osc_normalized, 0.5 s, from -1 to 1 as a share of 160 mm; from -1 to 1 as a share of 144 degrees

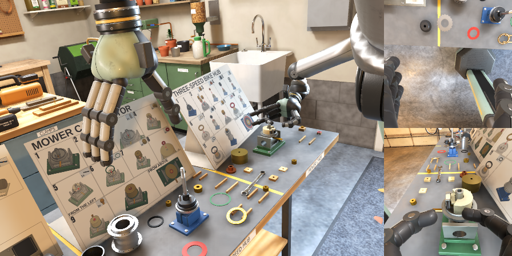R 530 -292 83, -10 95 -29, 99 11 2, 31, tips 0 -23 129, 23 103 129, 0 25 131, -23 102 129. L 386 396 361, -1 1 -100, 0 -100 -1, 126, tips 0 76 145, 23 -74 147, 0 -74 147, -23 -74 147. Base. Camera 23 641 535, 66 -65 -39, -73 -68 -11

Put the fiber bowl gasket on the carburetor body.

[0.007, 0.049, 0.163, -0.140, -0.048, 0.167, -0.09, 0.000, -0.103, 0.097, 0.000, 0.000, 0.000, 0.000, 0.101, 0.095, 0.000, 0.000, 0.000, 0.001, 0.001, -0.001, 0.000, 0.000, 0.000, -1.00, 0.000, 0.000, 0.000, 0.000, 0.000, 0.000, 0.000, 0.000, 0.000, 0.000, 0.000, 0.000, 0.000, 0.000, 0.000]
